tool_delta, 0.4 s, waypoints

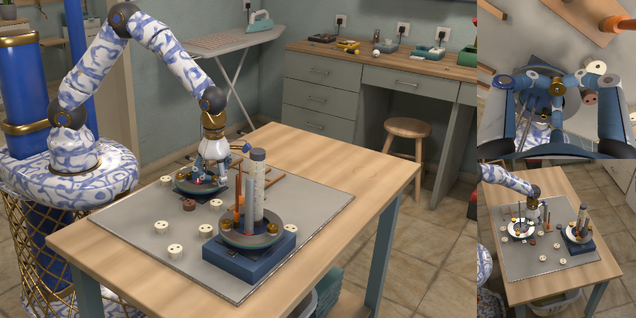R -57 649 1158, 2 100 7, -60 7 -80, 19, tips 0 -17 132, 16 8 132, -14 9 132. Base. Camera 1538, 1 45 90, 100 -1 0

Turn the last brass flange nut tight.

R501501498501504542485t500515489i478489482m519487482 B500500500
